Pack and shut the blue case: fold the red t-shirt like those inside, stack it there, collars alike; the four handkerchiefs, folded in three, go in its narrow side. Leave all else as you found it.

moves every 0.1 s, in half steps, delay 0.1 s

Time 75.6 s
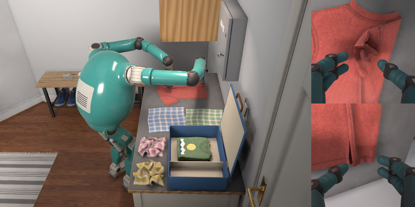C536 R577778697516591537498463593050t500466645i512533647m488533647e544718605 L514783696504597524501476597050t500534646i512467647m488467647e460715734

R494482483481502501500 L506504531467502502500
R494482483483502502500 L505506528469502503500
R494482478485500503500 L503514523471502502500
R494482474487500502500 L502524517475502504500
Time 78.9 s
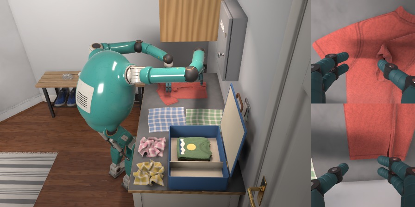C536 R570765673511599507501493600050t500466645i512533647m488533647e541706598 L512782678500600490503510599050t500534646i512467647m488467647e459721737

R495496497494500503500 L488446493509500500500
R495498497494500503500 L488446493507500499500
R495496497494500503500 L488446493507500499500
R494496499495500504500 L489450496507500499500
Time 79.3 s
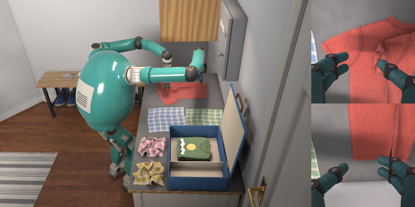C536 R569764671509600502501498600050t500466645i512533647m488533647e542706599 L510771677500600496503504600050t500534646i512467647m488467647e460714735

R497498498496500503500 L493468496504500500500
hold
hold
hold
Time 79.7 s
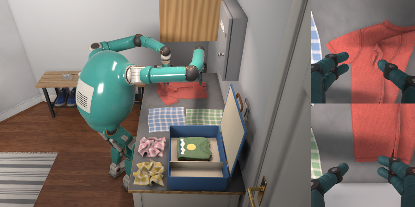C536 R568763671507600500501500600050t500466645i512533647m488533647e542706600 L508764676500600500503500600050t500534646i512467647m488467647e460709734

L508520511t500497500i500502500m500502500
L512538523500502500500t500490498i500508499m500508499
L515548527t500496499i500503499m500504499
L515548527500502500500t500501500i500499500m500501500
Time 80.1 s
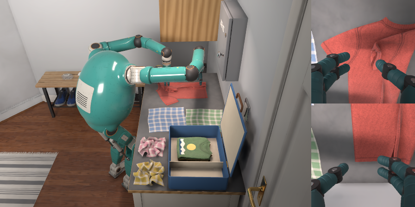C536 R568763671507600500501500600050t500466645i512533647m488533647e542706600 L510770679500600500504500600041t500529645i512471646m488471646e460711735

L515546527500504500500i500497500m500497500
L515546527
L516546525500502500500
L514546524500502500500
